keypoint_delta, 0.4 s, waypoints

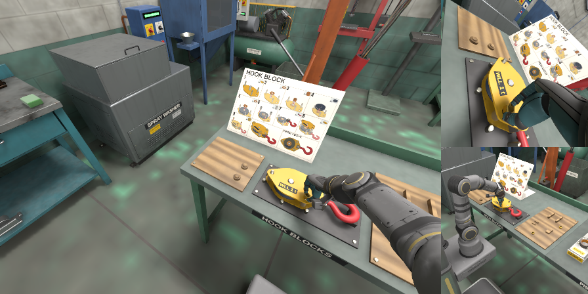R 279 523 319, -1 100 -1, -8 1 100, 5, tips 13 27 104, 13 53 106, 6 37 54. Base. Camera 589, 0 70 72, 100 0 0

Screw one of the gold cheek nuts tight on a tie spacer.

R499499499488501510513501493t502515495i503483494m500501499 B500500500
